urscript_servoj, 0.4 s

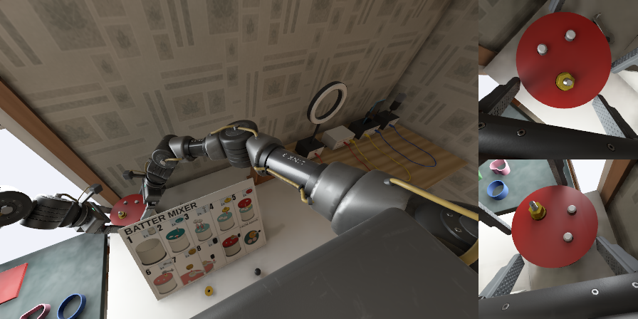R joints 76 -8 -101 54 -42 11 -116, 563 177 138, -1 60 -80, 100 0 0, 110. L joints 66 49 -78 99 -65 -11 -107, 538 269 137, 18 -31 -93, -86 -51 0, 110. Torso joints 827. Base. Camera 122 -32 742, 62 -27 -74, -41 -91 0
servoj([1.3214, -0.1461, -1.7650, 0.9344, -0.7299, 0.1975, -2.0273]) # right
rq_move(0) # right
servoj([1.1453, 0.8470, -1.3588, 1.7197, -1.1264, -0.1959, -1.8624]) # left
rq_move(0) # left
set_torso([0.827])
set_base([0.000, 0.000, 0.0000])

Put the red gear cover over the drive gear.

servoj([1.3376, -0.0638, -1.7422, 1.0622, -0.7404, 0.1738, -2.0120]) # right
servoj([1.1468, 0.9113, -1.3415, 1.7843, -1.1289, -0.1727, -1.8583]) # left
set_base([0.000, 0.000, -0.0001])
